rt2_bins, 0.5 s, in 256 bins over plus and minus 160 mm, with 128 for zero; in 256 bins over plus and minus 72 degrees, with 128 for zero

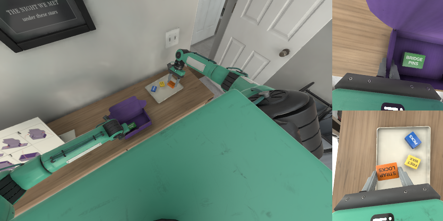R 609 -407 74, -11 40 -91, 96 27 1, 57. L 463 66 25, 24 0 -97, 2 -100 0, 9. Base. Camera 110 -37 766, 41 -26 -87, -53 -85 0

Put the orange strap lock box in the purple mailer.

0 72 199 133 128 128 117 130 128 128 128 128 128 128 255 128 128 128
